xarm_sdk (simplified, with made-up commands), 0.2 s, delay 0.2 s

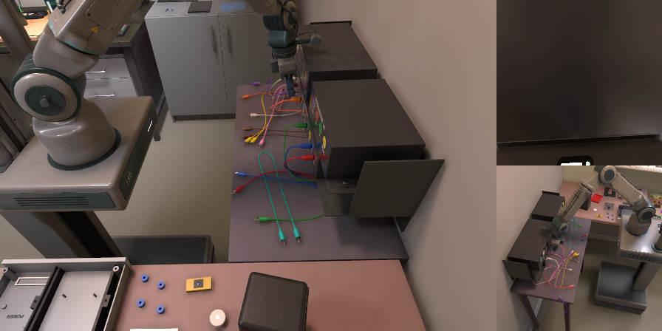R 573 280 933, 18 1 -98, 2 -100 0, 11. Base. Camera 476 -540 1427, -4 71 -70, 100 1 -4
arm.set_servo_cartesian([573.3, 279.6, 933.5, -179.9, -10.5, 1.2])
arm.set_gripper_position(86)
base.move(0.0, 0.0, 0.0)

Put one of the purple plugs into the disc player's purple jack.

arm.set_servo_cartesian([587.3, 279.7, 934.0, -179.9, -10.6, 1.3])
arm.set_gripper_position(1)
